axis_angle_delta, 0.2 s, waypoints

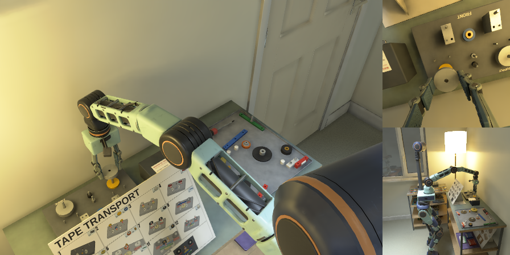R 705 99 119, 1 0 -100, 3 100 0, 55. Base. Camera -60 388 1056, 55 -46 -70, -65 -76 0

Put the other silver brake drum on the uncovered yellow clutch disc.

position: -0.1 -0.1 -0.5; gripper: 4.9
base: 0.0 0.0 0.0
